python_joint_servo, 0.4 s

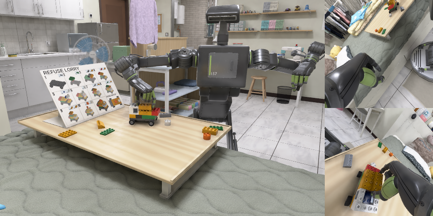R joints 55 81 -50 92 120 -82 -67, 395 -395 210, -3 1 -100, 23 97 0, 39, tips 14 10 124, 14 83 125, 6 46 62, -10 43 56, -22 42 51. L joints 123 118 -95 134 115 -86 -28, 234 358 275, -1 0 -100, -64 77 0, 6, tips 15 -32 125, 16 -62 125, 6 -43 75, -10 -40 66, -22 -39 60. Torso joints 304. Base. Camera 1475 -191 529, -95 -11 -29, -11 99 0
right.servo_j([0.956, 1.411, -0.869, 1.612, 2.090, -1.439, -1.172])
right.gripper.move(0.039)
right.move_thumb(0.014, 0.010, 0.124)
right.move_index(0.014, 0.083, 0.125)
right.move_middle(0.006, 0.046, 0.062)
right.move_ring(-0.010, 0.043, 0.056)
right.move_little(-0.022, 0.042, 0.051)
left.servo_j([2.144, 2.066, -1.656, 2.340, 2.006, -1.501, -0.486])
left.gripper.move(0.006)
left.move_thumb(0.015, -0.032, 0.125)
left.move_index(0.016, -0.062, 0.125)
left.move_middle(0.006, -0.043, 0.075)
left.move_ring(-0.010, -0.040, 0.066)
left.move_little(-0.022, -0.039, 0.060)
torso.move(0.304)
base.move(0.000, 0.000, 0.000)

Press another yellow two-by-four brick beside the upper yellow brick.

right.servo_j([0.947, 1.411, -0.873, 1.611, 2.089, -1.428, -1.180])
right.gripper.move(0.024)
right.move_thumb(0.017, 0.041, 0.119)
right.move_index(0.017, 0.054, 0.119)
right.move_middle(0.006, 0.045, 0.063)
left.move_thumb(0.014, -0.032, 0.125)
left.move_index(0.015, -0.063, 0.125)
left.move_little(-0.021, -0.039, 0.060)
